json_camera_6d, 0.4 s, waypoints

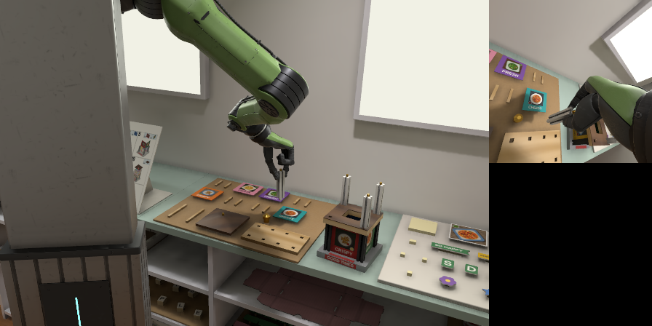R 107 32 1319, 15 97 20, 84 -23 50, 5, tips 15 32 124, 15 61 126, 6 44 68, -10 41 61. Base. Camera 685, 1 -94 -35
{"arm": {"position": [0.107, 0.032, 1.319], "rotation": [-0.526, -0.097, 0.845, 0.838, -0.229, 0.495], "gripper": 0.005, "thumb": [0.015, 0.032, 0.124], "index": [0.015, 0.061, 0.126], "middle": [0.006, 0.044, 0.068], "ring": [-0.010, 0.041, 0.061]}, "base": [0.000, 0.000, 0.000]}

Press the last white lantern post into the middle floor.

{"arm": {"position": [0.137, -0.003, 1.322], "rotation": [-0.828, 0.064, 0.557, 0.506, -0.344, 0.791], "gripper": 0.000, "thumb": [0.017, 0.039, 0.123], "index": [0.016, 0.054, 0.124], "middle": [0.006, 0.044, 0.068], "ring": [-0.010, 0.041, 0.060]}, "base": [0.000, 0.000, 0.000]}
